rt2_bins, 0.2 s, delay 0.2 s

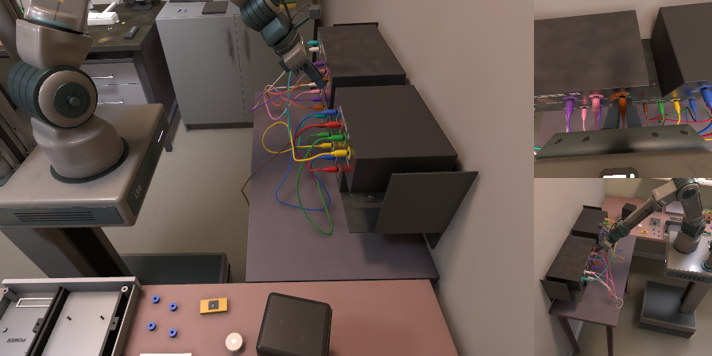R 582 210 1021, 63 0 -78, 1 -100 1, 11. Base. Camera 476 -540 1427, -4 71 -70, 100 1 -4

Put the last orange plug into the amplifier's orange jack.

0 128 128 128 128 128 128 255 128 128 128
